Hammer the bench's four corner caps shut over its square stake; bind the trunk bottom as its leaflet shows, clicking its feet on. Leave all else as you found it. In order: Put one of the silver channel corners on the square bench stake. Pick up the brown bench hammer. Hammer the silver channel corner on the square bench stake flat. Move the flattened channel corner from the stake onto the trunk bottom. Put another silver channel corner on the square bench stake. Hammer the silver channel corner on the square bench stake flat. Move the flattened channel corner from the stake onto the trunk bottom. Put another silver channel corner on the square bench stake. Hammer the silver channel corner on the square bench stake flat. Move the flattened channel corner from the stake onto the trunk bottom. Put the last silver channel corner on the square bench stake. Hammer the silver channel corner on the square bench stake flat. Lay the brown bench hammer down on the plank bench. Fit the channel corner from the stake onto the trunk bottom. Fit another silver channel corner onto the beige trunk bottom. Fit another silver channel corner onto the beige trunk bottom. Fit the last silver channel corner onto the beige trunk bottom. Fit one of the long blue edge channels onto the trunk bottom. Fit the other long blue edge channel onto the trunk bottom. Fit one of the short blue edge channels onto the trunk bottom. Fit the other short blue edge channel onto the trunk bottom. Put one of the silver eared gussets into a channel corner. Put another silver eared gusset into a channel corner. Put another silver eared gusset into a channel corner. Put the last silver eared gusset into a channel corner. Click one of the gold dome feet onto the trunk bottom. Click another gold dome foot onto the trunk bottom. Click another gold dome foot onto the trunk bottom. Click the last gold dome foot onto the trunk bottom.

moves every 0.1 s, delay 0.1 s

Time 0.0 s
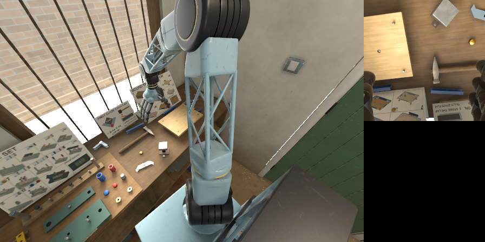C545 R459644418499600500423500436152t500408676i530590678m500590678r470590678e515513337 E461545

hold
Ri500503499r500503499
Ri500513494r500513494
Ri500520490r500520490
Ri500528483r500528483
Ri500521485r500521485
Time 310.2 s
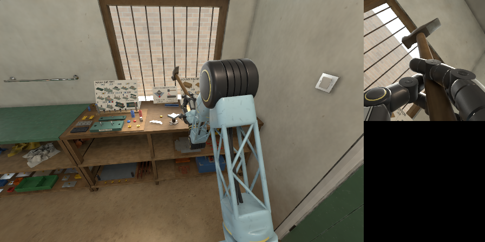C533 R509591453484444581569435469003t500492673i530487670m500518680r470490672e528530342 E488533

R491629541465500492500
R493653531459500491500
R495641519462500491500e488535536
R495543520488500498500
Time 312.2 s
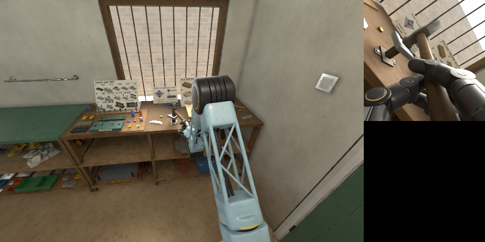C533 R506644467480495598558419508003t500493673i530485669m500518680r470489671e525540354 E488533

R500471499
R500472500
R500478500
R500488500
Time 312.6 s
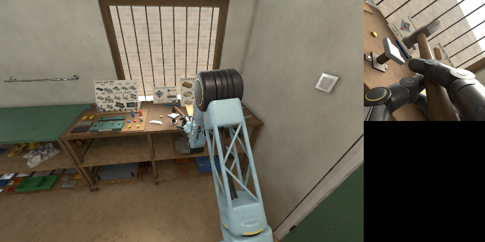C533 R506635467480495598558419508003t500493673i530485669m500518680r470489671e527535348 E488533

Ri500509505
R500498500
R500499500504500502500
hold
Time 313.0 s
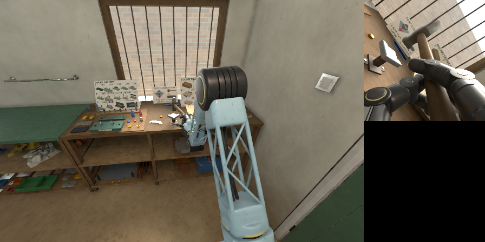C533 R506633467480496598558419508003t500493673i530485669m500518680r470489671e527533346 E488533

hold
R501489497506500502500
R502479493509500503500
R503469489513500504500t500518490i500510506
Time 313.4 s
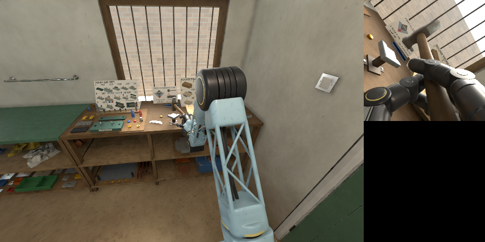C533 R506630466480492598559419505003t500493673i530485669m500518680r470489671e528533345 E488533

R503463487516500505500
R503453485520500506500
R504446482522500507500e499493493
R505444481523500507500e499493493
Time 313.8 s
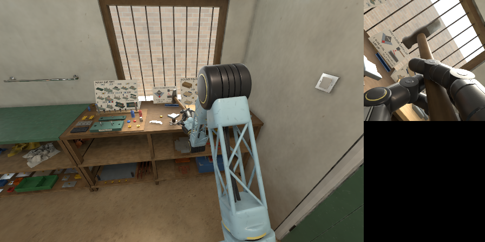C533 R507617461480475595562422493003t500493673i530486670m500518680r470490671e528531343 E488533

R504447483523500506500m500477490e500495495
R503454486521500506500e500497498
R503462488518500505500e500497500
R502472491514500504500e500497501
